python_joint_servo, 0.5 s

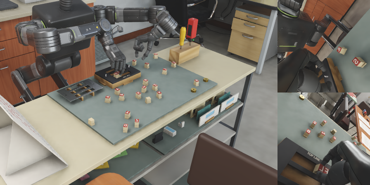R joints 120 16 -93 116 66 -92 101, 478 23 68, 1 1 -100, 100 -2 1, 6, tips 15 32 124, 16 61 125, 6 45 63, -10 43 56, -22 42 51. L joints 111 44 -84 86 138 -107 -130, 467 180 100, 3 -41 -91, 100 8 -1, 14, tips 15 -27 124, 15 -68 126, 7 -43 74, -10 -41 66, -21 -39 59. Torso joints 124. Base. Camera 1498 -897 793, -59 62 -52, 70 71 4
right.servo_j([2.088, 0.280, -1.621, 2.019, 1.149, -1.599, 1.764])
right.gripper.move(0.006)
right.move_thumb(0.015, 0.032, 0.124)
right.move_index(0.016, 0.061, 0.125)
right.move_middle(0.006, 0.045, 0.063)
right.move_ring(-0.010, 0.043, 0.056)
right.move_little(-0.022, 0.042, 0.051)
left.servo_j([1.937, 0.774, -1.474, 1.503, 2.403, -1.875, -2.274])
left.gripper.move(0.014)
left.move_thumb(0.015, -0.027, 0.124)
left.move_index(0.015, -0.068, 0.126)
left.move_middle(0.007, -0.043, 0.074)
left.move_ring(-0.010, -0.041, 0.066)
left.move_little(-0.021, -0.039, 0.059)
torso.move(0.124)
base.move(0.000, 0.000, 0.000)

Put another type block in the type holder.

right.servo_j([2.088, 0.280, -1.619, 2.018, 1.150, -1.599, 1.762])
right.gripper.move(0.013)
right.move_thumb(0.015, 0.028, 0.124)
right.move_index(0.016, 0.065, 0.125)
right.move_middle(0.006, 0.046, 0.063)
right.move_ring(-0.010, 0.043, 0.055)
right.move_little(-0.021, 0.042, 0.051)
left.move_ring(-0.010, -0.040, 0.065)
left.move_little(-0.022, -0.039, 0.060)
